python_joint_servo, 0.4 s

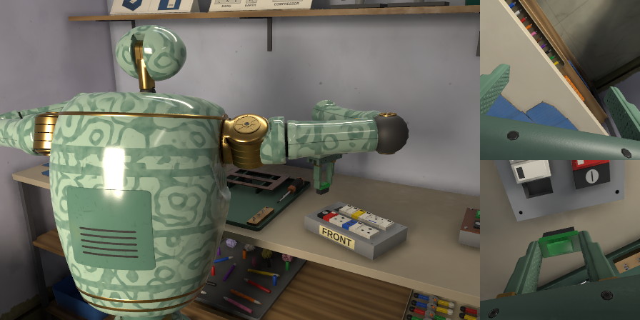R joints 132 84 -121 117 124 -103 14, 423 -417 118, 0 1 -100, -78 63 1, 43. L joints 83 74 -65 120 128 -119 107, 437 351 126, -1 0 -100, -37 93 0, 110. Torso joints 214. Base. Camera -817 -398 595, 93 18 -31, 18 -98 -2
right.servo_j([2.312, 1.469, -2.115, 2.050, 2.164, -1.804, 0.237])
right.gripper.move(0.043)
left.servo_j([1.450, 1.289, -1.142, 2.100, 2.237, -2.082, 1.875])
left.gripper.move(0.110)
torso.move(0.214)
base.move(0.000, 0.000, 0.000)

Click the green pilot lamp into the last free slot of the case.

right.servo_j([2.279, 1.616, -2.102, 2.001, 2.102, -1.832, 0.093])
right.gripper.move(0.034)
left.servo_j([1.450, 1.288, -1.143, 2.100, 2.236, -2.083, 1.876])
